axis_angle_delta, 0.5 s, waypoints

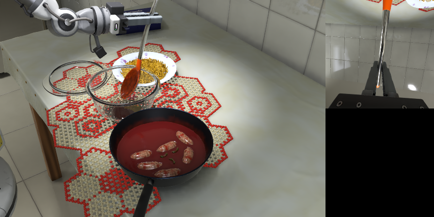R 413 465 291, 77 61 -16, -62 78 0, 11. Camera 601 -445 718, -14 77 -62, 98 18 0

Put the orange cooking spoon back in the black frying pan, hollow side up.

position: 7.4 5.5 -5.0; rotation: -0.62 0.78 0.00 32.5; gripper: 0.0
